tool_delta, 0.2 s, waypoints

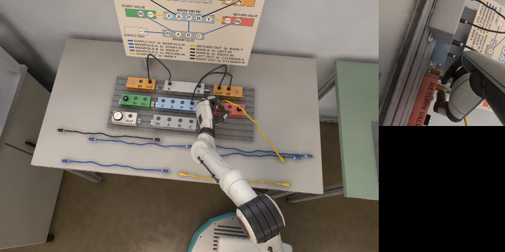R 145 1169 510, 71 36 60, -63 -4 77, 7, tips 23 47 154, 25 88 156, 9 63 96, -14 61 84, -31 57 76. Base. Camera 1230, 0 95 32, 100 0 0

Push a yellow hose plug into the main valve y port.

R500500499500500500501t501499500i500499500m500499508r500497507l502497505 B500500500
